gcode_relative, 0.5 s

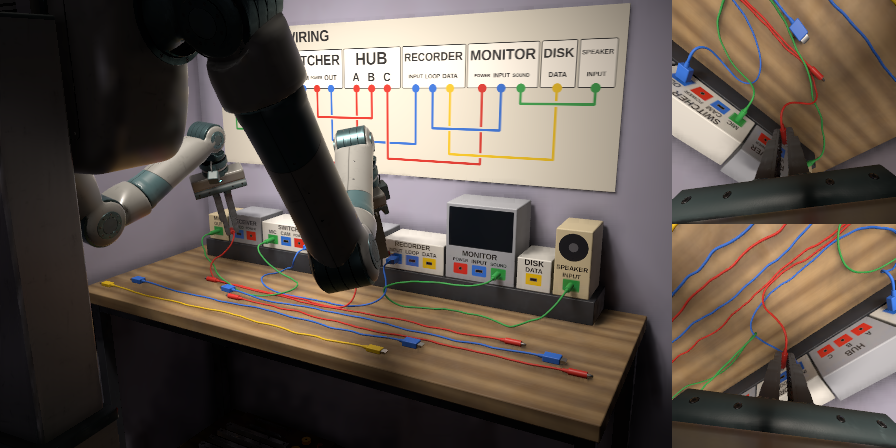R 648 -196 111, 33 -8 -94, 73 66 20, 10. L 694 239 111, 34 4 -94, -66 72 -21, 10. Base. Camera -599 -724 515, 86 44 -24, 45 -89 -3

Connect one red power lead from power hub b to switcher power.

T1 G91 G1 X5.3 Y51.7 Z-0.2 A-2.3 B2.3 C17.0 S0.2
T2 G91 G1 X-8.5 Y-74.9 Z-0.3 A2.8 B2.5 C-19.5 S0.0
